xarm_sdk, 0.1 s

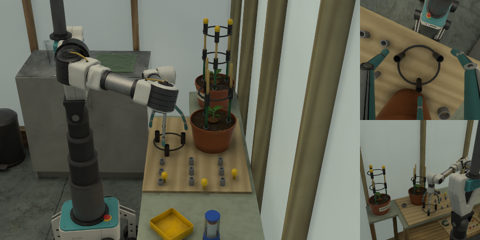R 400 -43 893, 0 0 -100, 23 97 0, 175, tips 0 -96 200, 83 48 200, -84 48 200. Base. Camera 255 -1845 2074, 10 85 -52, 99 -11 0
arm.set_servo_cartesian([400.4, -42.8, 892.9, 179.9, -0.2, 166.5])
arm.set_gripper_position(850)
arm.move_thumb(0.0, -96.4, 199.7)
arm.move_index(83.4, 48.4, 199.9)
arm.move_middle(-83.6, 48.3, 199.7)
base.move(0.0, 0.0, 0.0)

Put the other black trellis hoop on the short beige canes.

arm.set_servo_cartesian([402.9, -42.9, 887.4, 179.9, -0.2, 166.4])
arm.move_index(83.4, 48.3, 200.0)
arm.move_middle(-83.2, 48.3, 199.8)
